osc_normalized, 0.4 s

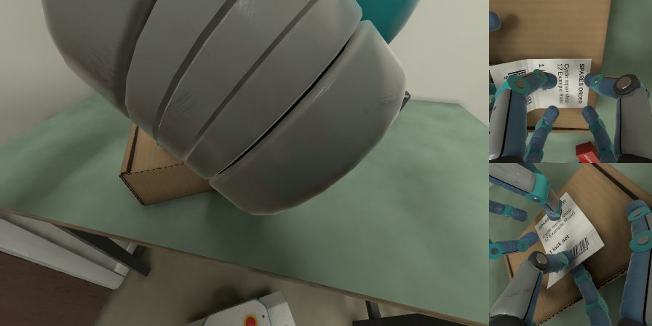R 378 -39 901, 76 -1 -64, -64 0 -76, 0, tips 0 -5 122, 76 0 121, 0 4 122, -75 0 122. L 452 -36 918, -1 0 -100, 70 71 -1, 44, tips 0 29 123, 28 0 123, 0 -28 123, -28 0 123. Base. Head -16 46. Camera 154 -22 1062, 67 -19 -72, -27 -96 0

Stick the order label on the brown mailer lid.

[0.000, 0.000, 0.000, 0.000, 0.000, 0.000, 1.00, 0.000, 0.000, 0.000, 0.000, 0.000, 0.000, 0.000, 0.000, 0.000, 0.000, 0.000, 0.000, -0.009, -0.016, -0.148, 0.000, 0.000, 0.000, 0.30, 0.000, 0.000, 0.000, 0.000, 0.000, 0.000, 0.000, 0.000, 0.000, 0.000, 0.000, 0.000, 0.000, 0.000, 0.000, 0.000, 0.000]
